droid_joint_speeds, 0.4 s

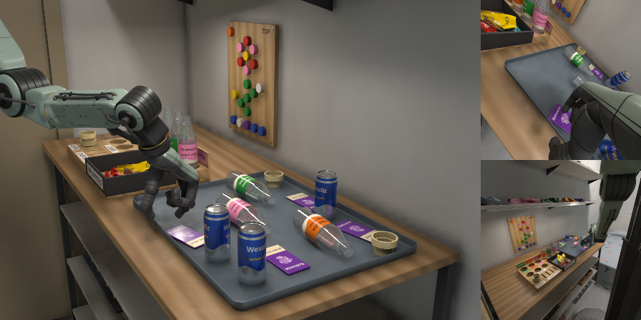R joints 98 34 63 23 -91 -74, 67 -597 59, -22 10 -97, 90 -36 -24, 37, tips 20 17 139, 20 95 140, 8 52 90, -13 48 79. Torso joints 693. Base. Camera -825 -1163 523, 87 38 -31, 40 -92 0

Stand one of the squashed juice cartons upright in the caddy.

[0.02, 0.07, -0.17, -0.02, 0.08, -0.07, 0.67, 0.000, 0.000, 0.000, 0.000, 0.000, 0.000, 0.000, 0.000, 0.000, 0.000, 0.000, 0.000, 0.000, 0.000, 0.000, 0.000]
